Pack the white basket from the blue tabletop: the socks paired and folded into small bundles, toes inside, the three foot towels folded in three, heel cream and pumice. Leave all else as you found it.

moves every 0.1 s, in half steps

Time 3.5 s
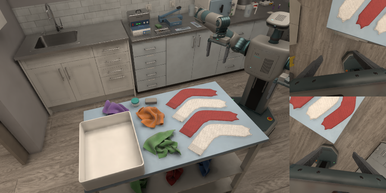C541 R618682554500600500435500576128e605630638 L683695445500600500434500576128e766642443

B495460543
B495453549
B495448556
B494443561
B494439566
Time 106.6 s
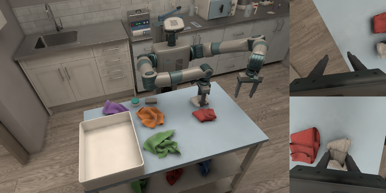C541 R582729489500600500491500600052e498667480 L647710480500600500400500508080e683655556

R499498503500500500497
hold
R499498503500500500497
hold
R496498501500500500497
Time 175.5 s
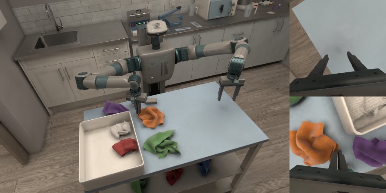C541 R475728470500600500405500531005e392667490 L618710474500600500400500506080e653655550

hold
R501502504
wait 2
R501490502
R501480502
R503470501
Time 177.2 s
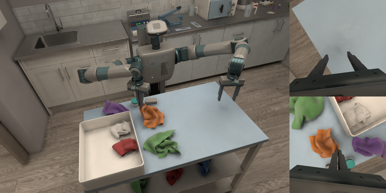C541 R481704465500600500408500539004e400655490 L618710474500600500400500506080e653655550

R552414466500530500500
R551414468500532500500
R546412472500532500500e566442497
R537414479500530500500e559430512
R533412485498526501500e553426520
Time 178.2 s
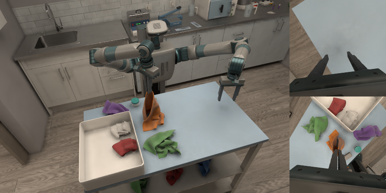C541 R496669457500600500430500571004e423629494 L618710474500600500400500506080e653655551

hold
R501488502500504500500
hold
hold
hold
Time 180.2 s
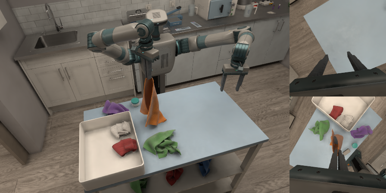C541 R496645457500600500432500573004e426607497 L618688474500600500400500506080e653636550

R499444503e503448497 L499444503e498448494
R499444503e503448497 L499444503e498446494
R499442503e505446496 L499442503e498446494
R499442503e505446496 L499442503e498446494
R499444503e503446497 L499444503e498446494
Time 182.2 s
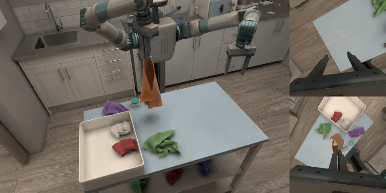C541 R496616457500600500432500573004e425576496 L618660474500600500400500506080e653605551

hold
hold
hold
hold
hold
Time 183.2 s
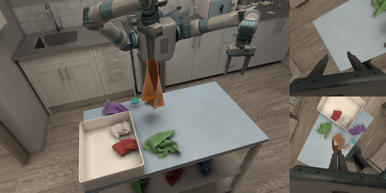C541 R503616457500600500438500578004e430575496 L618660474500600500400500506080e653605551

R566496508500524500500
R564496508497524499500e561484499
R563496506497524499500e561484501
R564496508499524498500e562486503
R564498508499524498500
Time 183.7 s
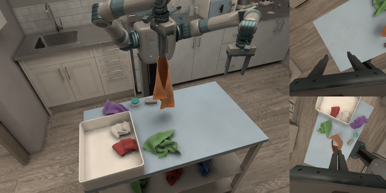C541 R516616458500600500452500588004e442571496 L618660474500600500400500506080e653605551

R563498506500524500500 L499498503
R563498506500524500500
R563496506500524500500
R564496508499524498500
R559496508499524498500
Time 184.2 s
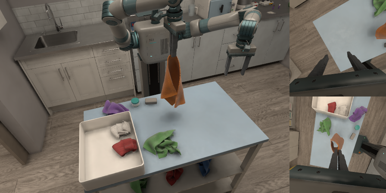C541 R530615459500600500468500595004e455570496 L618660474500600500400500506080e653605551

R542498507
hold
hold
hold
hold
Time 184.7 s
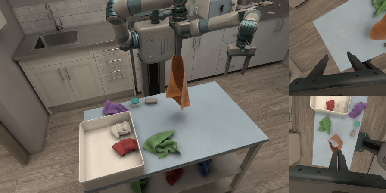C541 R534616460500600500473500596004e460570497 L618660474500600500400500506080e653605551

hold
hold
hold
hold
hold
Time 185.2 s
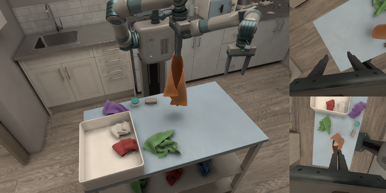C541 R534616460500600500473500596004e460570497 L618660474500600500400500506080e653605551

hold
hold
hold
hold
hold
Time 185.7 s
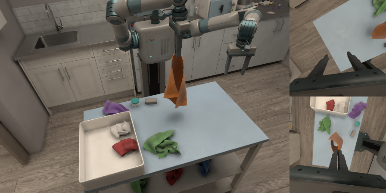C541 R534615460500600500473500596004e460570497 L618660474500600500400500506080e653605551

hold
hold
hold
hold
hold
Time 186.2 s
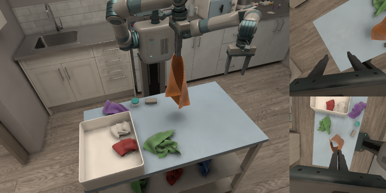C541 R534615460500600500473500596004e460570497 L618660474500600500400500506080e653605551

hold
hold
hold
hold
hold
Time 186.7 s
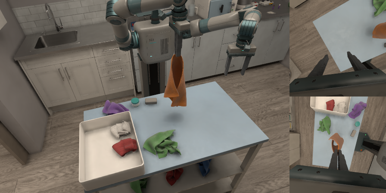C541 R534615460500600500473500596004e460570497 L618660474500600500400500506080e653605551

hold
hold
hold
hold
hold
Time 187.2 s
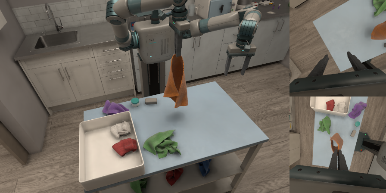C541 R534615460500600500473500596004e460570497 L618660474500600500400500506080e653605551

hold
hold
hold
hold
hold
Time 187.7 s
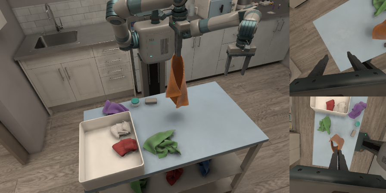C541 R534615460500600500473500596004e460570497 L618660474500600500400500506080e653605551

hold
hold
hold
hold
hold
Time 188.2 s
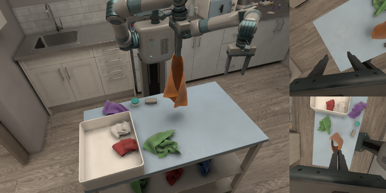C541 R534615460500600500473500596004e460570497 L618660474500600500400500506080e653605551

hold
hold
hold
hold
hold
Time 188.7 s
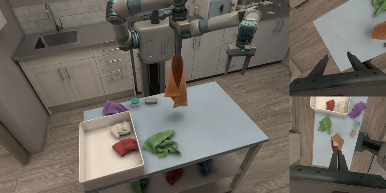C541 R534615460500600500473500596004e460570497 L618660474500600500400500506080e653605551

hold
R496498501500488500500 L484502501492510501500
R496498501500476500500 L472506499484522501497
R496498501500466500500 L462512500478530503500
R497498503500462500500e506508492 L458512499474532504500
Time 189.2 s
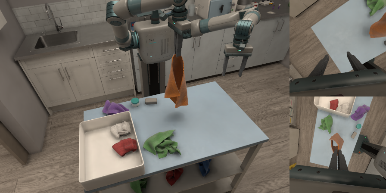C541 R534615460500600500461500592004e460571496 L614662474498600492401500517077e655606553

R496498501500460500500 L458514499475534506500
R496498501500460500500 L457512497475534506497
R496498501500460500500 L457514497475534508500
R496498501500460500500 L455512498476534510500
R496498501498460501500 L457514497476534510500
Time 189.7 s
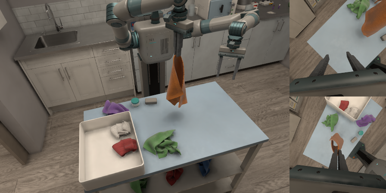C541 R534615459500600500436500577004e460572495 L606665473489596476408500540074e660612558

R497498503498460501500 L458512499477534512497
R497500503500462500500 L458514499477532512500
R497500503500462500500 L458512499477532514500
R496498501500462500500 L457514497478532516500e520538521
R496498501500460500500 L457514497478534516497e517536520
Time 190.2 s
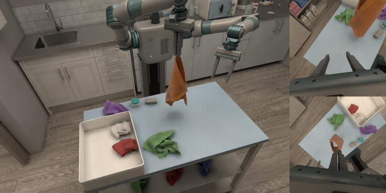C541 R534615459500600500418500557004e460574493 L598668472473590465420500561068e665619563

R496498501500460500500 L458514499480534517500
R496498501500460500500 L458512499480534517500
R496498501500460500500e506508494 L457512497481534519500
R496498501500460500500 L457514497482534521496
R497498503500460500500e507498502 L457514497484532520500
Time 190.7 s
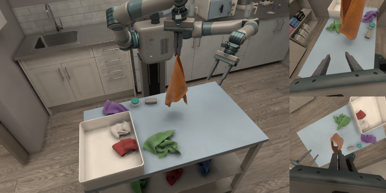C541 R534615459500600500405500531004e460576491 L589671472453580463438500578064e668627566

R497498503500460500500e506494506 L458514499484532522500
R497498503500460500500 L458512499486532522500
R496498501500460500500 L458514499486534522500
R496500501500462500500 L457512497487534523500
R496500499500462500500 L457514497489534523496
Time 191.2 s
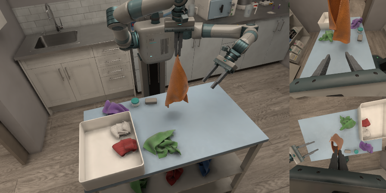C541 R534615459500600500400500503004e460576492 L581674471433568469458500591064e669638565

R496498501500462500500e506498500 L459514497489532525500
R497498503500462500500e507490508 L460512499491530524500
R497496503500472500500 L468508500493522517500
hold
hold
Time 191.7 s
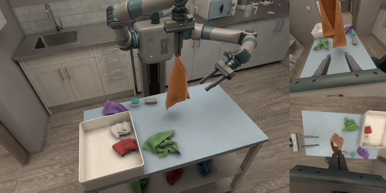C541 R534615459500600500401500483004e460574493 L575677470421557478473500596060e667647561

hold
hold
hold
hold
hold
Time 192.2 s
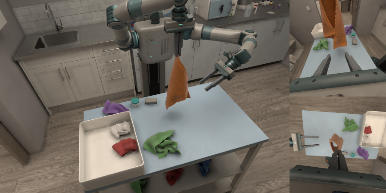C541 R534615459500600500402500483004e460574493 L575677471421557478474500596060e667647560

hold
hold
R495500504
hold
hold
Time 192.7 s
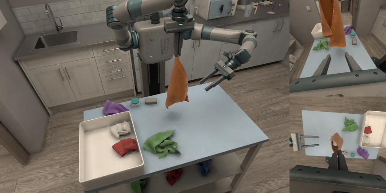C541 R534616459500600500402500483004e460574493 L575677471421557478474500596060e667647560

hold
hold
hold
hold
hold
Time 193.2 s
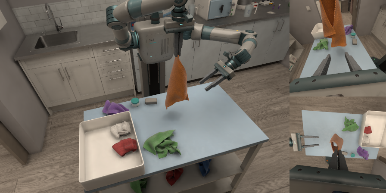C541 R534616459500600500401500483004e460574493 L575677471421557478474500596060e667647560

hold
R496498501
hold
hold
hold
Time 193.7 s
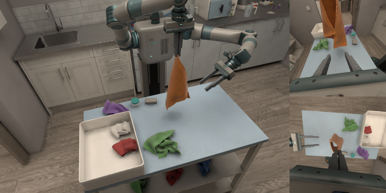C541 R534616459500600500401500483004e460574493 L575677471421557478474500596060e667647560

hold
hold
hold
hold
hold
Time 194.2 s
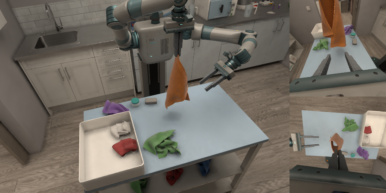C541 R534616459500600500401500483004e460574493 L575677471421557478474500596060e667647560

hold
hold
hold
hold
hold
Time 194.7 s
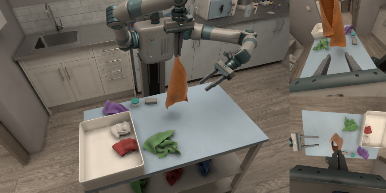C541 R534616459500600500401500483004e460574493 L575677471421557478474500596060e667647560

hold
hold
hold
hold
hold
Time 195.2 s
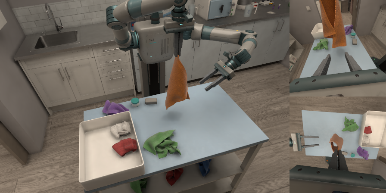C541 R534616459500600500401500483004e460574493 L575677471421557478474500596060e667647560

hold
hold
hold
hold
L494486508501488502497
L491476516499478503493
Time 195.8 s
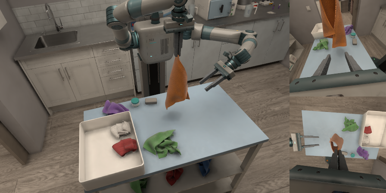C541 R534616459500600500401500483004e460574493 L575677471421557478473500596060e667647561

L487466519497468505500
L484462520497464505490e518466549
L480462517497462505500
R496498501 L477464514497462505497
L474466511497462505500
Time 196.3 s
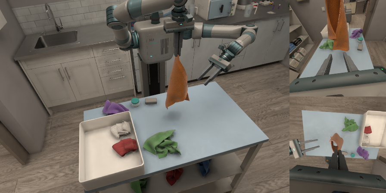C541 R534615459500600500401500483004e460575493 L572670474428555458449500586047e671640571

L473468507497462505496
L472468505497462503500
L470470504497462503497
L469472502497462503500
L470474497497462503496
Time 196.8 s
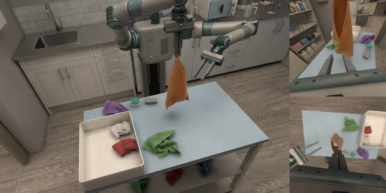C541 R534615459500600500401500483004e460575493 L567664475441552439428500570040e671632572

L468476494495460504500
L465476489495460504497
L461478484495458504500
L457478479495458504497e448486395
L452480476495458504500
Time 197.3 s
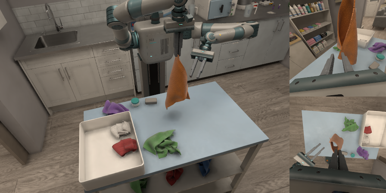C541 R534615459500600500402500483004e460575493 L561660472460549423411500547030e665631558

L452482476495460504500
L463486483496472501500
L480490492498484501500
L493494498
hold
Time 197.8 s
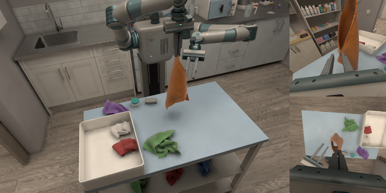C541 R533616459500600500401500483004e460574493 L554658469474547416404500529030e655628542

hold
hold
hold
hold
hold
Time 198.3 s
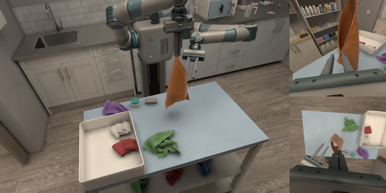C541 R534616459500600500401500483004e460574493 L554658469474547416404500529030e654628541

hold
hold
hold
hold
hold
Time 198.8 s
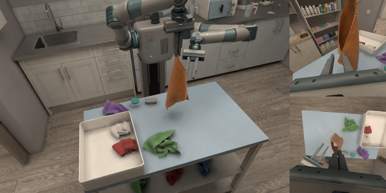C541 R534615459500600500401500483004e460574493 L554658469474547416404500529030e654628542

hold
hold
hold
hold
hold
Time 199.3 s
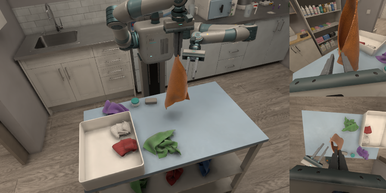C541 R534615459500600500401500483004e460574493 L554658469474547416404500529030e655628542

hold
hold
hold
hold
hold
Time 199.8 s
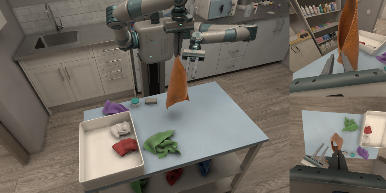C541 R534615459500600500401500483004e460574493 L554658469474547416404500529030e655628542

hold
hold
hold
hold
hold
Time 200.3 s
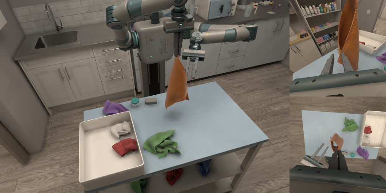C541 R534615459500600500401500483004e460574493 L554658469474547416404500529030e655628542

hold
hold
hold
hold
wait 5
L493510485
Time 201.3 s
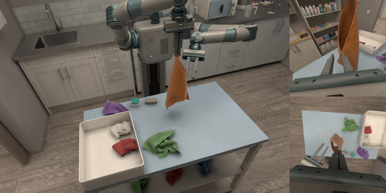C541 R534615459500600500401500483004e460574493 L554658469474547416404500529030e655628542

L486520471
L483528461
L483526461
L487522466
L489516472
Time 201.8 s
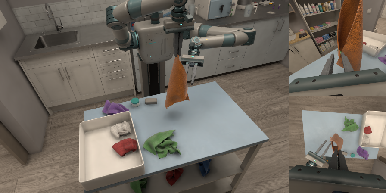C541 R534616459500600500401500483004e460574493 L552663461474547416404500529030e652632537

L492512477
L493510479
L494510481e492508490
L492508484e491502491
L494506487
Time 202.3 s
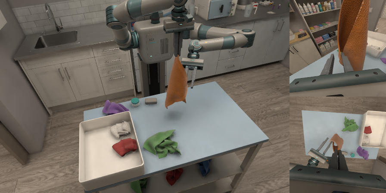C541 R534616459500600500401500483004e460574493 L550666457474547416404500529030e650634535

L495502491
hold
hold
hold
hold
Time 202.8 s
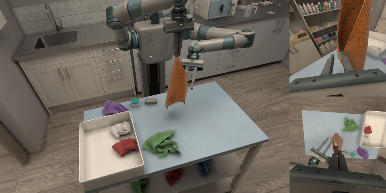C541 R534615459500600500401500483004e460575493 L550666456474547416404500529030e649634534

hold
hold
hold
hold
hold
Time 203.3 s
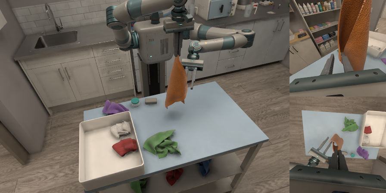C541 R534615459500600500401500483004e460575493 L550666456474547416404500529030e649634534

hold
hold
hold
hold
hold
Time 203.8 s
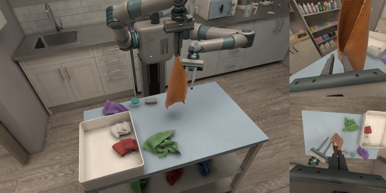C541 R534615459500600500401500483004e460575493 L550666456474547416404500529030e649634534

hold
hold
hold
hold
hold
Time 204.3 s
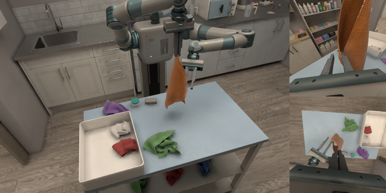C541 R534615459500600500401500483004e460575493 L550666456474547416404500529030e649634534

hold
hold
hold
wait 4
L497498503500500500492
L497498503500500500485
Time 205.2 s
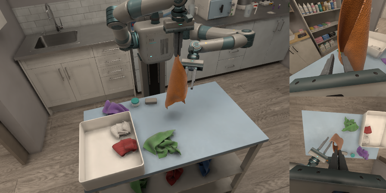C541 R534615459500600500401500483004e460575493 L550666456474547416404500529023e649634534

L495498504
L494498502500500500494
L494498502
L494498502500500500497
hold
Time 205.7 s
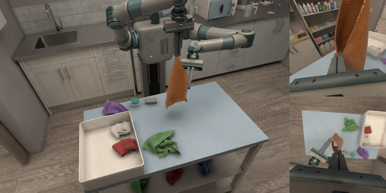C541 R534615459500600500401500483004e460575493 L550666456474547416404500529003e649634533

L497498503500500500505
hold
hold
hold
L499498503499500498495
